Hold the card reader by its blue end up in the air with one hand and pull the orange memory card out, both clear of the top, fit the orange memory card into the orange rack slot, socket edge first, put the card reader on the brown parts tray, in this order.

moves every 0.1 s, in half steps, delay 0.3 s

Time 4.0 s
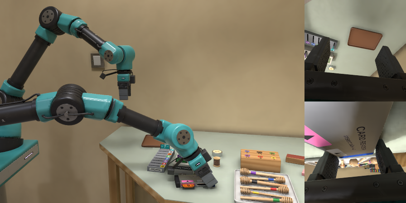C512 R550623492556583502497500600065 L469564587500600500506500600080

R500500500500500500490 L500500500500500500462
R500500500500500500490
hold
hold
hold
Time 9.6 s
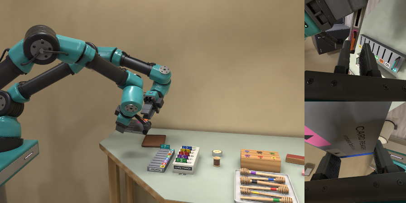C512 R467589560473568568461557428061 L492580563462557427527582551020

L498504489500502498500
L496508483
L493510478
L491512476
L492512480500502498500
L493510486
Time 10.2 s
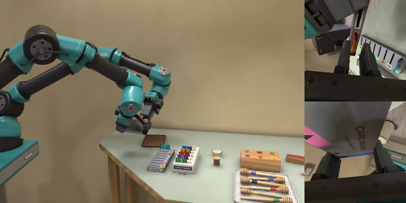C512 R467589560473568568461557428061 L491581560462558428528582551020

L495506493
L499504496
hold
hold
hold
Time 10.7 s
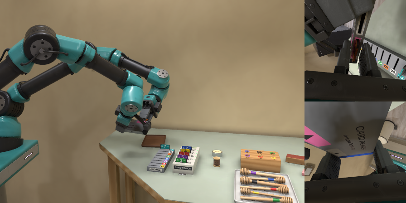C512 R467589560473568568461557428061 L490584556462558428529581550020

L500500500500500500481
hold
hold
hold
hold
hold
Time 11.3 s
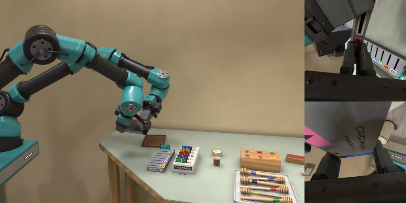C512 R467589560473568568461557428061 L490584556462558428529581550004

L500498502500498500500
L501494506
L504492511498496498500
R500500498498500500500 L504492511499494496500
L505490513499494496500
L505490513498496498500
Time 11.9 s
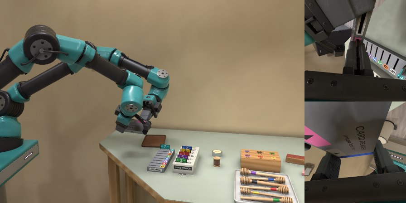C512 R467589560473568568462558428061 L490584556462558428528581551003

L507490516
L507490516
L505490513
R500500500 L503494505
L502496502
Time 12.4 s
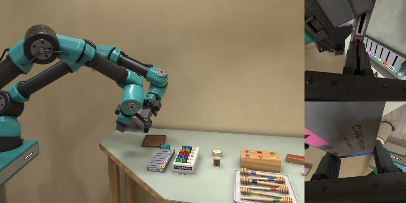C512 R467589561472569567464558426062 L490582558466558426528581551004

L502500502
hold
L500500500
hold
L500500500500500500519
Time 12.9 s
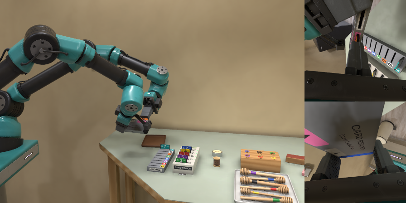C512 R467589560473568568462557427061 L491581560466558426528581551000

hold
hold
hold
hold
L498502498
L497506493
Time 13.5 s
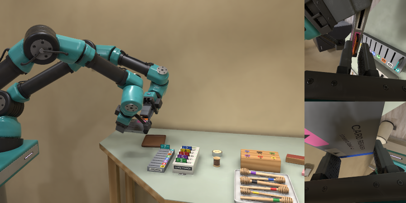C512 R467589560473568568462557427061 L491581560466558426528581551019

L494508489500502502500
L493512486499502504500
L495510487
L496506491
L497504495
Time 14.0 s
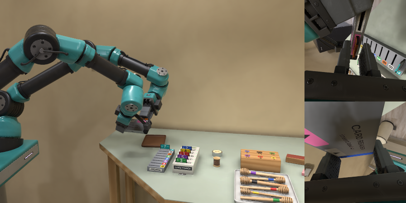C512 R467589560473568568462557427061 L491582558465558426528582551019

hold
hold
hold
L500498500500500500481
hold
L500500500
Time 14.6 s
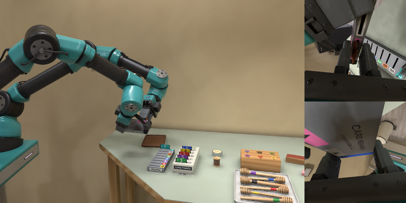C512 R467589560473568568462557427061 L490584557465557426527582550019

hold
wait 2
L502500502
L501498504
L501496504500498500500
L503494507
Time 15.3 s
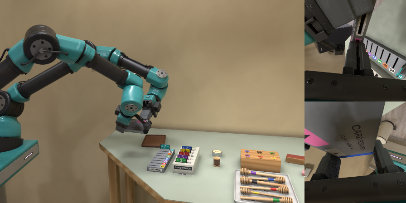C512 R467589560473568568462557427061 L490584557465557426528582550003

L502494509498498500500
L504494509498498498500
L504492509500498498500
L504492511
L504492511500498500500
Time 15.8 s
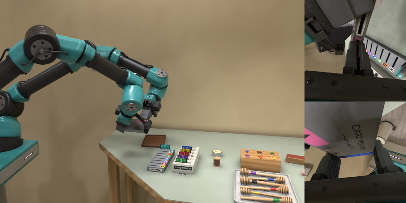C512 R467589561472568567464558427061 L490583557466557425527582550003

hold
hold
L506492510
L506490511
L505490513498498498500
L507490514
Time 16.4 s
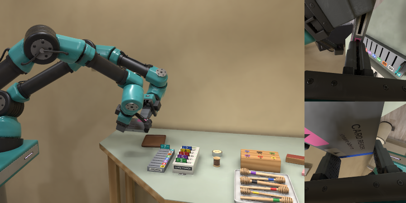C512 R467589561472569567465558426061 L490583558467557425527582550003

hold
hold
hold
L503496505500500500500
hold
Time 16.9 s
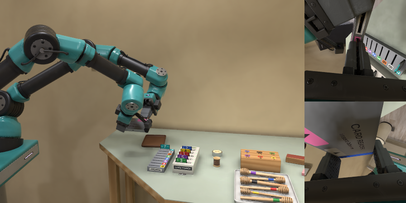C512 R467589561472569567465558426061 L490582559468557424527582550003

R498502498 L503494507
R499502496 L504492509502500500500
R498506489 L509488516504500501500
R498508483500502502500 L514488519506500501500
R508508473497508503500 L518496512513498497500
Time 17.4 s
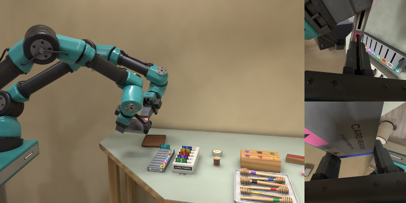C512 R467589560473568568462557427061 L491581560468557424527582550003

R521506460497516505500 L519510498522496493500
R536500446494524511500 L522522484529496490500
R546498438493528515500 L523532478533494489500
R551498435493532515500 L523532478536494487500
R553496436491534514500 L523530478536494487500
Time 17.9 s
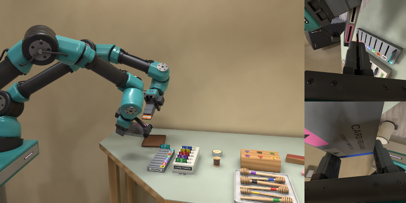C512 R469591554475568568456555429061 L495580563470565430528576559003

R553496434491532514500 L525532477536492487500
R551498433493532515500 L525534477536492487500
R551498435493532515500 L524532476534494487500
R551496435491532514500 L523530478534494487500
R551498433490534516500 L523534480536494487500
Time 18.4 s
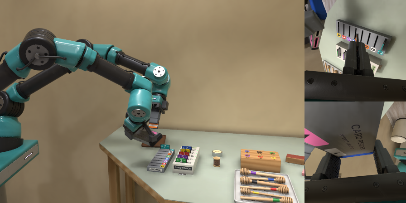C512 R483591536485571569430541442061 L502588558482587454530549581003

R553498434492534517500 L521536480536494487500
R550498437493532515500 L516542485531494488500
R546496440491528512500 L510548492527494489500
R535498454494522509500 L506546499520496492500
R522500472497514505500 L502532500513498495500
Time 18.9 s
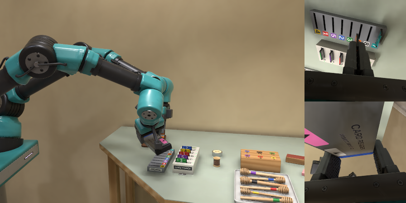C512 R497590518495575566410525465061 L508597552495598483529517594003

R511498486497508503500 L500518500
R503498495 L500506500
hold
R500500500
hold
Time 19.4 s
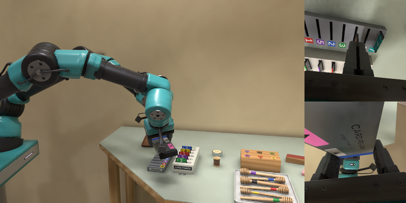C512 R505590508500578563403516481061 L510607551501600500527500596003

hold
L500506500
L500512498
L500520498
L500524500
L500520500
L500512500
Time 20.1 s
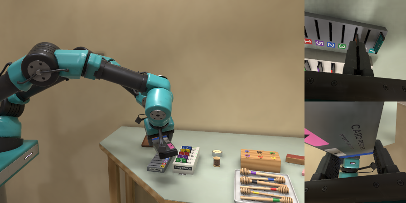C512 R505590508501578563403516481061 L510609551501600500527500596003

L500506500
hold
hold
L500502500
L500506500
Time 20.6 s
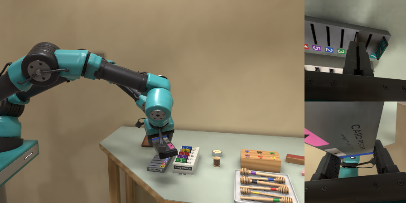C512 R505590508501578563403516481061 L510613551501600500527500596003

L500510500
L498512500
L498516500
L500516500
L500514500
L500508500
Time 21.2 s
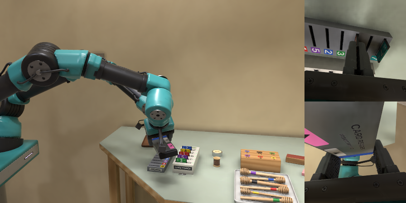C512 R505590508501578563403516481061 L510615551501600500527500596003

hold
hold
L500506500500500500513
hold
hold
hold
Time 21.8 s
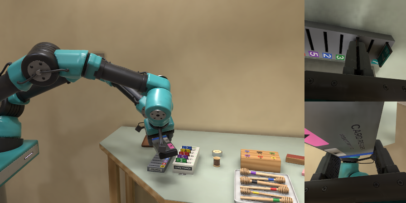C512 R505590508501578563403516481061 L510617551501600500527500596003

L502494500
L500482500
L500464502
R500500502 L497442503
R501502515 L486430515
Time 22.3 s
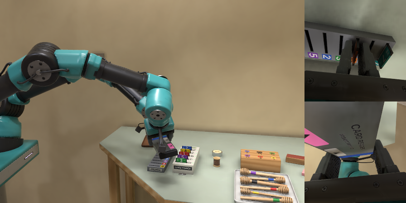C512 R505590508501578563403516481061 L510618551501600500527500596016

R501502535500502502500 L472432535
R499504563500504502500 L457442556
R497506587498506502500 L444456570
R496508602497506503500 L436462578
R497508606499508504500 L435464580
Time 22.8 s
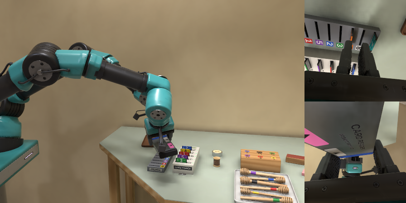C512 R505590511500578563403515482061 L507603555501600500527500596016

R497508606500508502500 L435464580
R497508608498506502500 L435464580
R497508608498506502500 L435464580500500502500
R497508606500508502500 L436464578
R497508608499508504500 L435464580
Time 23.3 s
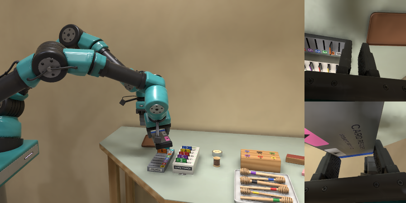C512 R504592538502579562401512488061 L490592575502600500527500596016

R497508608499506504500 L435464580
R497508608500506502500 L435464580
R497508606498508502500 L436464578
R497508606498508502500 L435464580
R497508608499506504500 L435464580
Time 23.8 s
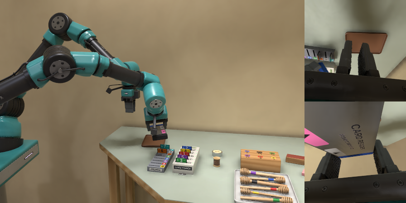C512 R504595568503580560401509494061 L472582598501600499527500596016

R497508606499506504500 L438464577
R497508608500508502500 L440466577
R497514598500508502500 L449472565
R496528583497508503500 L464480545
R499544559497510503500 L480488526
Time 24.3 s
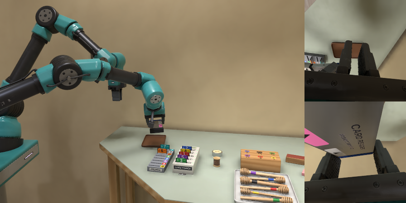C512 R503597598505581558400506500061 L454572619501600499527500596016

R499560533497512505500 L492494510
R502560509499512506500
R502548502499510504500
R500528500
hold
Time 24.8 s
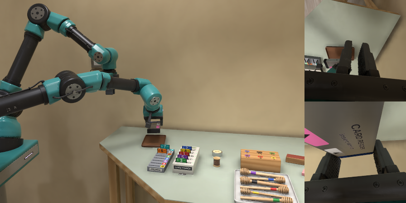C512 R502607617507583556400502509061 L445567630501600499527500596016

R500500498
hold
hold
R500506500
R500512500
R500520500500502502500
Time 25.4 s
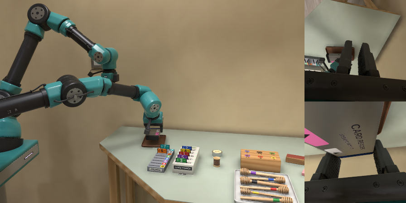C512 R502614617508583555401500514061 L445567630501600500527500596016

R500524500
R500526500
R502520500
R500514500
R500508500
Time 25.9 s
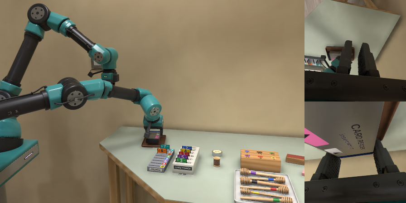C512 R502619617508583555401500515061 L445567630501600500527500596016

hold
hold
R500502500500500500510
R500502500500500500509
hold
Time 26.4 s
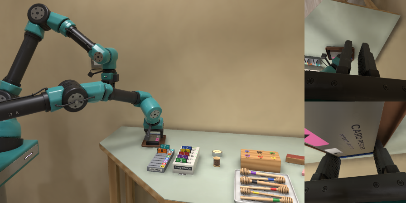C512 R502621617508583555401500515061 L445567630501600500527500596016

hold
R500498500
R500492500
R500484500
R498466500
R497448497
